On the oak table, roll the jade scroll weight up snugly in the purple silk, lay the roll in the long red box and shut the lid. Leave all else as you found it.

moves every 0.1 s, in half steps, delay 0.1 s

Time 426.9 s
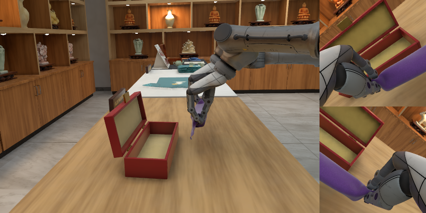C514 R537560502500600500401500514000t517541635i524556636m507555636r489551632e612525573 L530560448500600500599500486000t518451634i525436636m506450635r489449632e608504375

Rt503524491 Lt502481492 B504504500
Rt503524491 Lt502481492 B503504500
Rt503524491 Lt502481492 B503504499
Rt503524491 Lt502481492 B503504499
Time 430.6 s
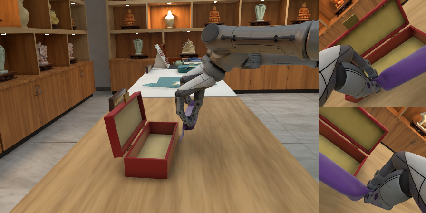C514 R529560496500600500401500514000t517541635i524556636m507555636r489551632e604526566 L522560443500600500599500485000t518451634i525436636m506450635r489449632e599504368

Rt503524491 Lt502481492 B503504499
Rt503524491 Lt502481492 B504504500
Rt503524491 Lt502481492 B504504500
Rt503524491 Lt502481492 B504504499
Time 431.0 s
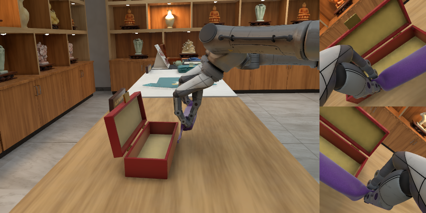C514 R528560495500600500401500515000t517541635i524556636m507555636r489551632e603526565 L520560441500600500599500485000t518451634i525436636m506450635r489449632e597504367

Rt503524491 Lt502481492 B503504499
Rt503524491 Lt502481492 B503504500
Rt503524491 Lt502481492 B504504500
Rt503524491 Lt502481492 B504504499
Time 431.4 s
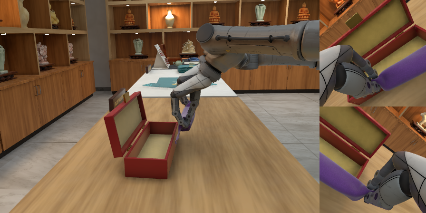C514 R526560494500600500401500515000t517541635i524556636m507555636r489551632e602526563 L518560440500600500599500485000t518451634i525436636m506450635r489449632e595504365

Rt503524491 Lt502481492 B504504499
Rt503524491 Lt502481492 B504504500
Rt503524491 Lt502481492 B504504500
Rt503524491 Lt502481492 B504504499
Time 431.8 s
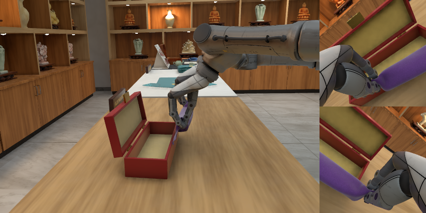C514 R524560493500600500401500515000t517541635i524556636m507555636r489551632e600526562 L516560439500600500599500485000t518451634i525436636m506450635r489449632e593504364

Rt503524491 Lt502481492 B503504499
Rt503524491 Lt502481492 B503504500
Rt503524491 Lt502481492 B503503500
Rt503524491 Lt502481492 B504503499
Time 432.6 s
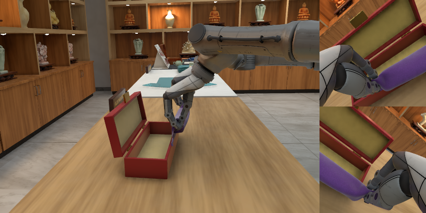C514 R521560491500600500401500515000t517541635i524556636m507555636r489551632e597526560 L513560437500600500599500485000t518451634i525436636m506450635r489449632e590504362

Rt503524491 Lt502481492 B502503500
Rt503524491 Lt502481492 B502503500
Rt503524491 Lt502481492 B502502499
Rt503524491 Lt502481492 B502502499
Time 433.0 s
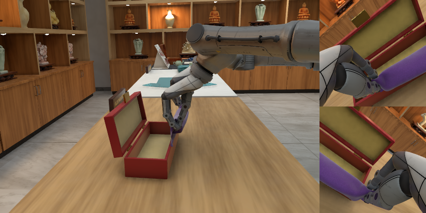C514 R520560489500600500401500515000t517541635i524556636m507555636r489551632e596526559 L512560436500600500599500485000t518451634i525436636m506450635r489449632e588504361

Rt503524491 Lt502481492
Rt503524491 Lt502481492 B501501500
Rt503524491 Lt502481492 B501501500
Rt503524491 Lt502481492 B501501500
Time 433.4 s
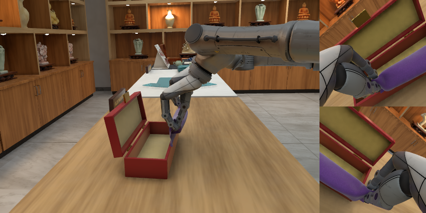C514 R519560489500600500401500515000t517541635i524556636m507555636r489551632e595526558 L511560436500600500599500484000t518451634i525436636m506450635r489449632e587504360

Rt503524491 Lt502481492
Rt503524491 Lt502481492
Rt503524491 Lt502481492 B503503500
Rt503524491 Lt502481492 B511512499
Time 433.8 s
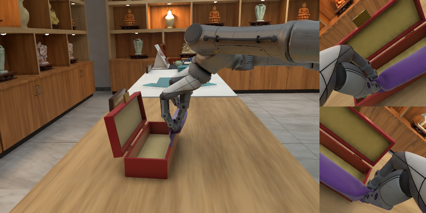C514 R519560489500600500401500515000t517541635i524556636m507555636r489551632e595526558 L511560435500600500599500484000t518451634i525436636m506450635r489449632e587504360

Rt503524491 Lt502481492 B521523497
Rt503524491 Lt502481492 B528530496
Rt503524491 Lt502481492 B529531496
Rt503524491 Lt502481492 B524525497
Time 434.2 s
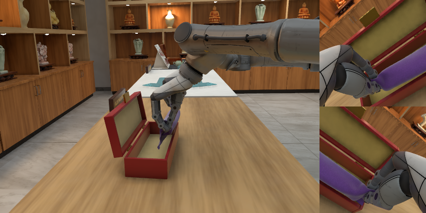C514 R510560483500600500401500516000t517541635i524556636m507555636r489551632e587526552 L502560430500600500599500484000t518451634i525436636m506450635r489449632e578504354

Rt503524491 Lt502481492 B513513498
Rt503524491 Lt502481492
Rt503524491 Lt502481492
Rt503524491 Lt502481492
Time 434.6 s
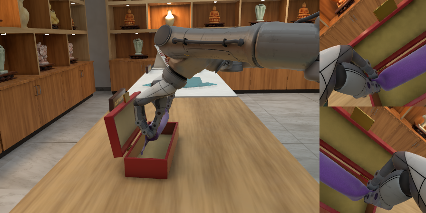C514 R503560478500600500401500517000t517541635i524556636m507555636r489551632e580525547 L494560425500600500599500483000t518451634i525436636m506450635r489449632e570504349

Rt503524491 Lt502481492
Rt503524491 Lt502481492
Rt503524491 Lt502481492
Rt503524491 Lt502481492
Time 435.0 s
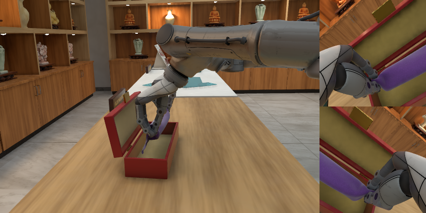C514 R503560478500600500401500517000t517541635i524556636m507555636r489551632e580526547 L494560425500600500599500483000t518451634i525436636m506450635r489449632e570504349

Rt503524491 Lt502481492
Rt503524491 Lt502481492
Rt503524491 Lt502481492
Rt503524491 Lt502481492
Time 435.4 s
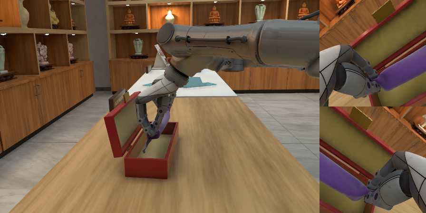C514 R503560478500600500401500517000t517541635i524556636m507555636r489551632e580526547 L495560425500600500599500483000t518451634i525436636m506450635r489449632e570504349

Rt503524491 Lt502481492
Rt503524491 Lt502481492
Rt503524491 Lt502481492
R504498502t503524491 L503498500t502481492
R506516500t503524491 L504516502t502481492
R507536499t503524491 L506536500t502481492
R507548499t503524491 L506548500t502481492
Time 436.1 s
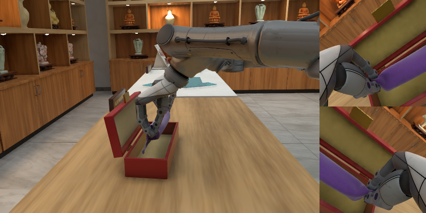C514 R504561478500600500401500517000t517541635i524556636m507555636r489551632e580526547 L495561425500600500599500483000t518451634i525436636m506450635r489449632e570505349

R506548500t503524491 L507550499t502481492
R503542500500500503500t503524491 L503542500500500503500t502481492
R499532501500500506500t503524491 L499530501501500504500t502481492
R493520504500500506500t503524491 L491520503501500507500t502481492
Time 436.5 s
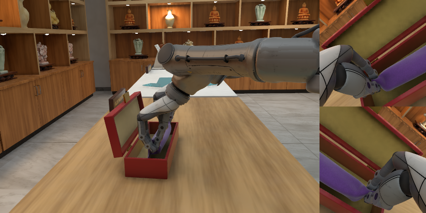C514 R504572478500600500401500517000t517541635i524556636m507555636r489551632e581533547 L495572425500600500599500483000t518451634i525436636m506450635r489449632e569509348

R490516504500500506500t503524491 L489514503501500507500t502481492
R489510503501500507500t503524491 L489508503503500509500t502481492
R491506503501500510500t503524491 L491506503503500509500t502481492
R491502503501500510500t503524491 L493502501501500510500t502481492
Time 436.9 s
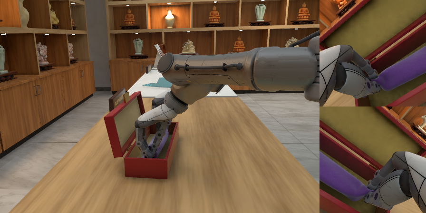C514 R502576478495600501402495517000t517541635i524556636m507555636r489551632e581536547 L492576425495600501598505483000t518451634i525436636m506450635r489449632e569512348

R491502503501500510500t503524491 L493502504501500510500t502481492
R491504503501500510500t503524491 L493502504501500510500t502481492
R493504504501500510500t503524491 L491504503501500510500t502481492
R496504504500500508500t503524491e501504501 L494502503501500510500t502481492
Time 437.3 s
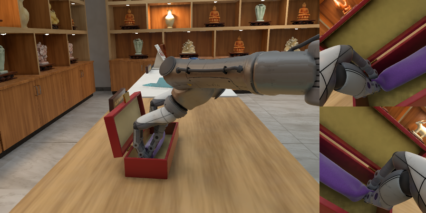C514 R499577479488599502402488517000t517541635i524556636m507555636r489551632e582538547 L490577426488599502598512483000t518451634i525436636m506450635r489449632e569513348

R497504503501500507500t503524491 L499504501501500507500t502481492
R501506501500500503500t503524491 L503508500t502481492
R506512500500500497500t503524491 L506512500500500497500t502481492
R510514499497500494500t503524491 L510514499499500493500t502481492
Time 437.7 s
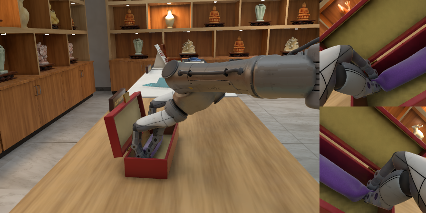C514 R498579479484599503403484517000t517541635i524556636m507555636r489551632e582539548 L489579426484599503597517483000t518451634i525436636m506450635r489449632e569514348

R513514499499500493500t503524491 L513512499499500493500t502481492
R511508500t503524491 L511506500t502481492
Rt503524491 L507502502t502481492
Rt503524491 Lt502481492
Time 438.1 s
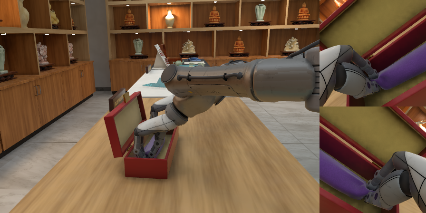C514 R499582479488599502402488517000t517541635i524556636m507555636r489551632e582540547 L490582425488599502598513483000t518451634i525436636m506450635r489449632e569515348

Rt503524490 Lt502481492
Rt503524491 Lt502481492
Rt502518493i499491496m500497497r500504500 Lt501488494i498511496m500500498r500496500
R501496501t500504497i500502499m500505499r500507499 L501496501t499503498i499503498m500494499r500492500
R501494501t499494499i500510500m500511500r500519502 L501492501t498513500i499497499m500487501r500481502
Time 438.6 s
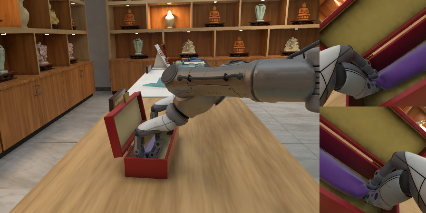C514 R500582479488599502402488517000t517542635i525557636m507556635r489553632e582540548 L491582425488599502598513483000t518452634i525437636m506449634r489447631e569515348

R503488500t499491499i499511499m500512500r500514501 L501488501t497515500i500495499m500485501r500486501
R504474502t498489500i500511499r500509500 L506472500t497515501i500494500r500492499
R506460500t499495500i500505499m500503500 L508456500t499506500i500497500m500493500r500498498
R507450499i500501500 L510446499r500499499
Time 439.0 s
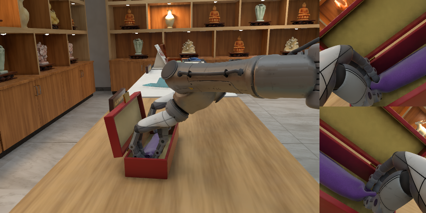C514 R500579479488599502402488517019t516533634i525568635m507568635r489568632e582539548 L491578426488599502598513483018t516467634i525432635m506434635r489432632e569514348

R510446499t500501501 L509440497t500499500
R507444499e494468497 L513440490
R506442497e496462498 L520446484
R504442493500500497500 L528452468499500496500
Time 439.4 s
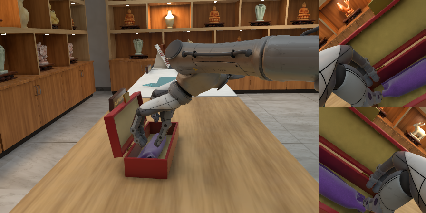C514 R501568478488599502402488517019t516533635i525568635m507568635r489568632e581533548 L493566424487599502598513483019t516467634i525432635m506432635r489431631e571508346

R502438490499500496500 L534460457499500493500
R499430484499500493500 L543462443499500493500
R496422482497500489500 L551464432497500491500
R491416479498500486500 L554466426499500490500
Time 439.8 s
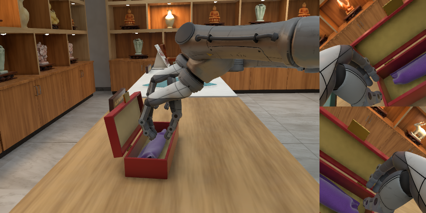C514 R501554476492600501402492517019t516533635i525568635m507568635r489568632e580525545 L501558414491600501598509483019t516467634i525432635m506432635r489431631e578504337

R482418478499500487500 L554468426499500490500
R469436485499500493500 L550470433499500490500
R459458489e489466450 L544474445497500491500
R459476497 L532480458
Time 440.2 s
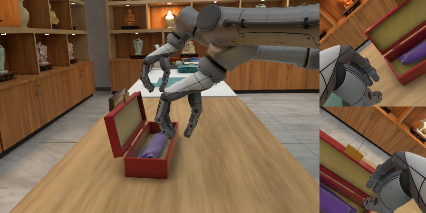C514 R496539471500600500401500517019t516533635i525568635m507568635r489568632e577514535 L512552399497600501599503483019t516467634i525432635m506432635r489431631e590500325

R467486501 L523484470499500496500
R483494502 L513490485
L507496496
hold
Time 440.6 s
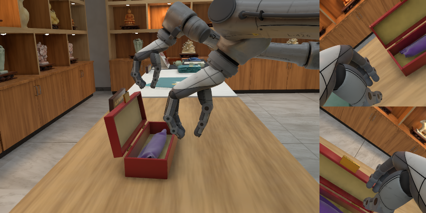C514 R490537471500600500401500517019t516533635i525568635m507568635r489568632e576511529 L516550393499600500599501483019t516467634i525432635m506432635r489431631e596498321

R503500503 L503498503
R501498501500500500500
hold
R497498503t500497499i500503500m500503500r500503500 Lt499504500i500496500m500496500r500496500
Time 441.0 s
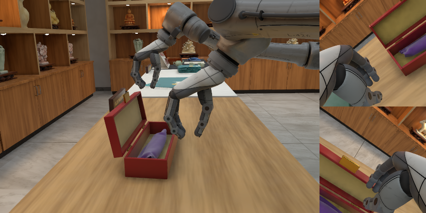C514 R489537471500600500401500517019t516533635i525568635m507568635r489568632e576511529 L516550393500600500599500483019t516467634i525432635m506432635r489431631e596498321

R483498505t499494499i500506500m500506500r500507500 Lt499507500i500493500m500492500r500492500
R470498506t499491499i500509500m500509500r500510500 Lt498510500i500490500m500490500r500490500
R464498506t498489500i500511500m500511500r500511500 Lt498511500i500489500m500489500r500489500
R464500509t498491500i500509500m500509500r500509500
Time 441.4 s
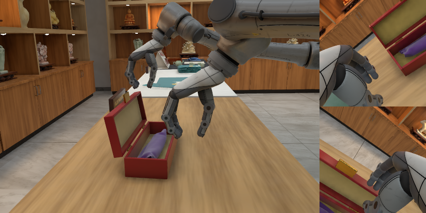C514 R484537472501600500401501517033t515526634i525575635m507575635r489577632e575510526 L516550393500600500599500483036t514475634i525423635m506423635r489423631e596498321

R466504508
R473516506
R484532504
R494544503
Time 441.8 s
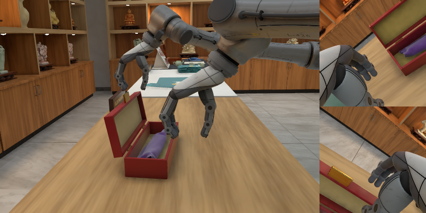C514 R477540473501600500401501517047t513519634i525583635m507583635r489584632e574511519 L516550393500600500599500483047t513481634i525417635m506417635r489417631e596498321

R500546503
R503542503
R504534502e499518501
R513520499e500510506
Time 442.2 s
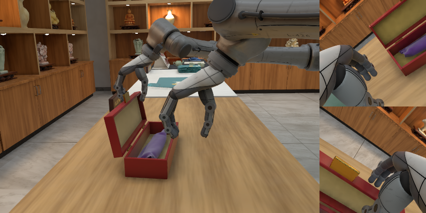C514 R477549473500600500401500517047t513519634i525583635m507583635r489584632e574517521 L516550393500600500599500483048t513481634i525417635m506417635r489417631e596498321

R531500498e502504520 Le496496504
R547490497
R554484496
R557488493
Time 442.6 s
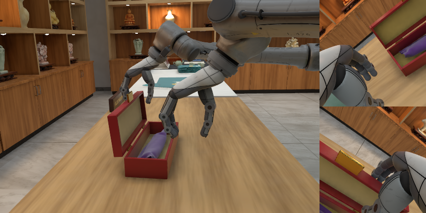C514 R483550472499600500401499517049t513519634i525584635m507584635r489584632e574518526 L516550393500600500599500483048t513481634i525417635m506417635r489417631e596497321

R558492492
R558498492
R558504492
R555510492i500498500m499498500e505510520
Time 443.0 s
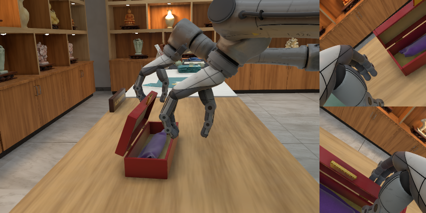C514 R495549470499600500401499517049t513519634i525584635m507584635r489584632e576519534 L516550393500600500599500483048t513481634i525417635m506417635r489417631e596498321

R554516493e505510520
R552522494e505514517
R550530494
R543532495
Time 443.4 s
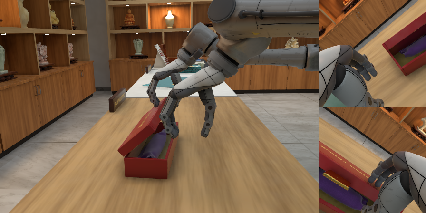C514 R506553468499600500401499517048t513519634i525582635m506583635r489584632e577521539 L516550393500600500599500483048t513481634i525417635m506417635r489417631e596497321

R533528497i500501500
R527528496m501499499
R523526498
R518524499m501499500
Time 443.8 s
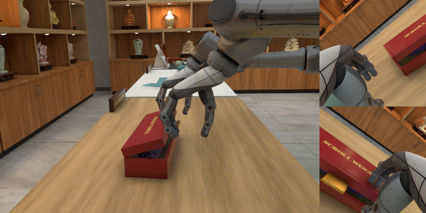C514 R512560467500600500401500517047t513519634i525583635m506582635r489584632e578526542 L516550393500600500599500483048t513481634i525417635m506417635r489417631e596498321

R516522499
R514522500
R514522500m500501500
R511518500
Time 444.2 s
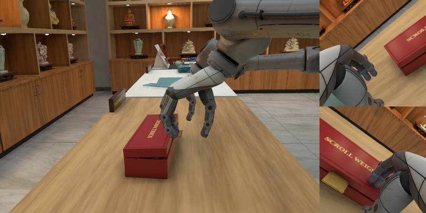C514 R515565467500600500401500517047t513519634i525583635m507582635r489584632e579530543 L516550393500600500599500483048t513481634i525417635m506417635r489417631e596498321

R506508500
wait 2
Ri500498500
Rm499500501
R503496500
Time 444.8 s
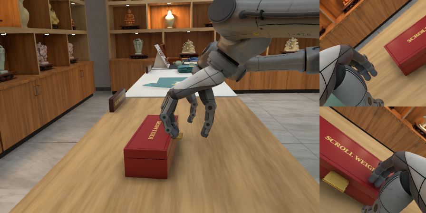C514 R516566466499600500401499517048t513519634i525584635m507583635r489584632e579531543 L516550393500600500599500483048t513481634i525417635m506417635r489417631e596498321

R503474500
R508450500e496464496
R523432501i500501500
R537428498
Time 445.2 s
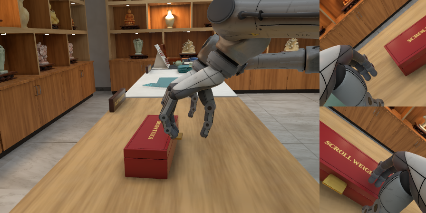C514 R517560466500600500401500517047t513519634i525582635m506583636r489584632e579528543 L516550393500600500599500483048t513481634i525417635m506417635r489417631e596498321

R548434496
R550444494m501500499e503462506
R541458497e504454504
R528470498e506454506
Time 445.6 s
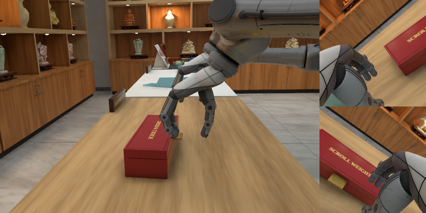C514 R526547465499600500401499517048t513519634i525583635m506583635r489584632e579519544 L516550393500600500599500483048t513481634i525417635m506417635r489417631e596498321

hold
hold
hold
hold
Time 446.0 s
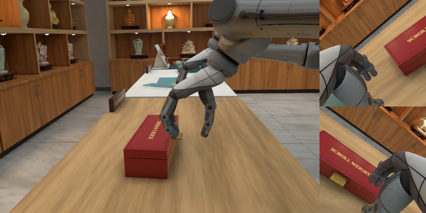C514 R528545465500600500401500517048t513519634i525583635m507583635r489584632e580513545 L516550393500600500599500483048t513481634i525417635m506417635r489417631e596498321

hold
hold
hold
hold
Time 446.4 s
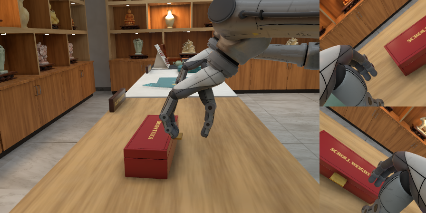C514 R528545465500600500401500517048t513519634i525583635m507583635r489584632e580513545 L516550393500600500599500483048t513481634i525417635m506417635r489417631e596498321

hold
hold
hold
hold
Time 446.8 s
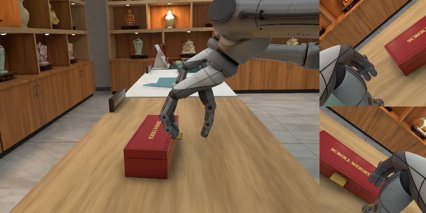C514 R528545465500600500401500517048t513519634i525583635m507583635r489584632e580513545 L516550393500600500599500483048t513481634i525417635m506417635r489417631e596498321

done
